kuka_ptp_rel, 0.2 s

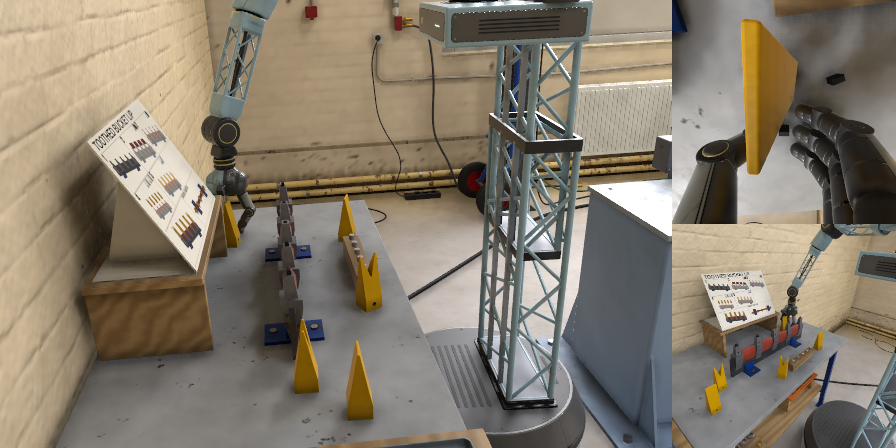R joints 22 84 19 84 -58 23 40, 713 -86 28, 0 0 -100, 100 -8 0, 22, tips 0 -24 176, 30 21 178, 0 22 178, -30 21 178. Torso joints 829. Camera 425 1503 660, -1 -93 -37, -100 2 -4

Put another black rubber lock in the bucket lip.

GRIP(16.7)
SET_thumb({thumb_x 0.0, thumb_y 4.8, thumb_z -0.1})
SET_index({index_x 0.0, index_y -2.4, index_z -0.2})
SET_middle({middle_x 0.0, middle_y -3.8, middle_z 0.0})
SET_ring({ring_x 0.0, ring_y -4.1, ring_z 0.0})
